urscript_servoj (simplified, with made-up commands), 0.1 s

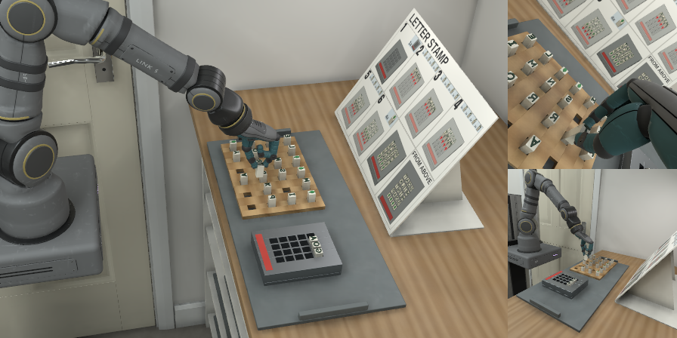R joints -41 8 -45 121 22 18 -20, 494 -2 87, -1 0 -100, 100 -1 -1, 1, tips 13 30 104, 13 51 105, 5 36 56. Torso joints 534. Base. Camera 231 -1017 913, 19 76 -63, 98 -22 3
servoj([-0.7149, 0.1341, -0.7934, 2.1070, 0.3790, 0.3188, -0.3543])
rq_move(251)
set_thumb([0.013, 0.030, 0.104])
set_index([0.013, 0.051, 0.105])
set_middle([0.005, 0.036, 0.056])
set_torso([0.534])
set_base([0.000, 0.000, 0.0000])

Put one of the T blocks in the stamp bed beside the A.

servoj([-0.4417, 0.2499, -0.7261, 1.9690, 0.7258, 0.4360, -0.7810])
rq_move(255)
set_thumb([0.014, 0.041, 0.100])
set_index([0.015, 0.040, 0.102])
set_middle([0.005, 0.036, 0.054])
set_base([0.000, 0.000, 0.0003])
